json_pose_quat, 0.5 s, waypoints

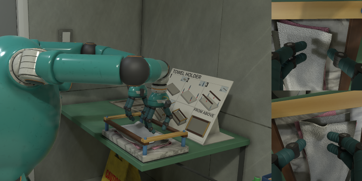R 478 -251 95, 1 0 -100, -100 -2 -1, 36, tips 0 -27 145, 12 26 146, -12 26 146. L 477 -69 93, 0 1 -100, 100 3 0, 35, tips 0 27 146, 12 -25 147, -12 -25 146. Base. Camera -164 -1327 507, 44 87 -21, 90 -44 3
{"right": {"position": [0.478, -0.251, 0.095], "rotation": [0.002, -0.713, 0.701, -0.004], "gripper": 0.036, "thumb": [0.000, -0.027, 0.145], "index": [0.012, 0.026, 0.146], "middle": [-0.012, 0.026, 0.146]}, "left": {"position": [0.477, -0.069, 0.093], "rotation": [0.004, -0.695, -0.719, -0.001], "gripper": 0.035, "thumb": [0.000, 0.027, 0.146], "index": [0.012, -0.025, 0.147], "middle": [-0.012, -0.025, 0.146]}, "base": [0.000, 0.000, 0.000]}

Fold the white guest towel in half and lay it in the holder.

{"right": {"position": [0.439, -0.295, 0.184], "rotation": [0.003, -0.713, 0.701, 0.001], "gripper": 0.040, "thumb": [0.000, -0.029, 0.145], "index": [0.012, 0.028, 0.146], "middle": [-0.012, 0.028, 0.146]}, "left": {"position": [0.439, -0.026, 0.178], "rotation": [0.004, -0.695, -0.719, 0.004], "gripper": 0.040, "thumb": [0.000, 0.029, 0.146], "index": [0.012, -0.028, 0.147], "middle": [-0.012, -0.028, 0.146]}}
